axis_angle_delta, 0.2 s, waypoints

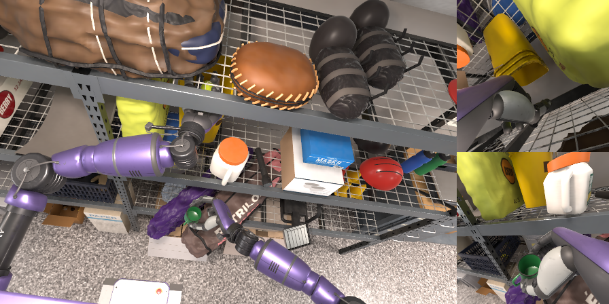R 596 -250 1074, 1 73 -68, 100 -2 0, 66, tips 26 33 217, 42 125 219, 11 125 219, -17 75 98, -39 74 89. L 940 -188 1719, 79 -7 61, -58 20 79, 4, tips 87 -89 203, 32 -46 175, 6 -191 221, -18 -65 182, -28 -52 142. Camera 163 -181 2442, 52 -14 -85, 6 -98 20

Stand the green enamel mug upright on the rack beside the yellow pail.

right position: 0.0 0.0 0.1; rotation: 0.61 -0.69 -0.38 0.1; gripper: 5.1; thumb: 0.2 3.3 -0.7; index: -0.2 -1.5 -0.3; middle: 0.0 -1.6 -0.4; ring: 0.0 0.0 -0.1; little: 0.1 -0.1 0.0
left position: 5.1 -0.7 0.1; rotation: 0.82 0.13 0.56 4.0; gripper: 0.3; thumb: 0.1 -0.1 -0.1; index: 0.0 0.0 -0.1; middle: 0.0 0.0 0.0; ring: 0.0 0.1 0.0; little: 0.0 0.0 -0.4
